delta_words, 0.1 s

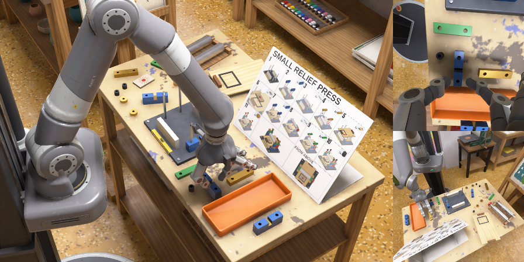R 48 1238 1032, 0 100 0, 84 0 54, 31, tips 0 -28 176, 30 125 157, 0 26 178, -30 122 159. Base. Camera 1305, 0 71 71, 100 0 0

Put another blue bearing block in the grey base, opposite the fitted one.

R down 9 tipaway 0 open 1t500501500i500500500m500500501r500504496
